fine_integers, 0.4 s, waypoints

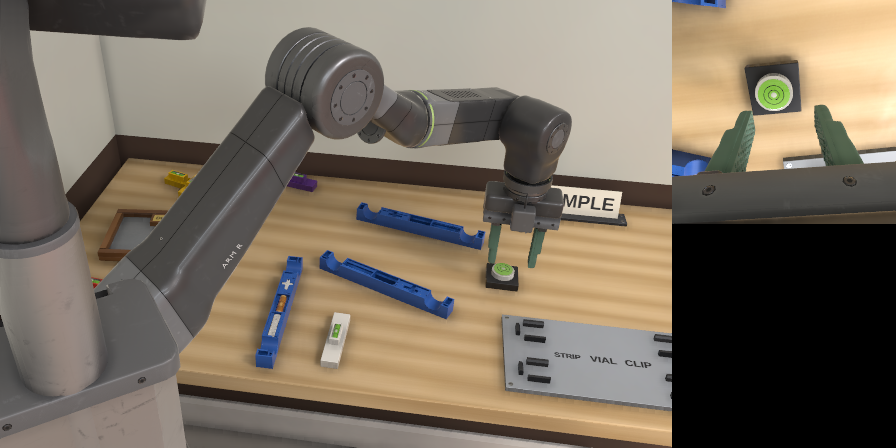R 137 -686 60, 0 0 -100, -63 -78 0, 50. Camera -533 10 760, 71 -40 -57, -48 -88 2
13734,-68644,5984,29605,-10480,6,5005

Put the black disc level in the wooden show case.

15184,-68709,4084,29666,-10348,-5,5005
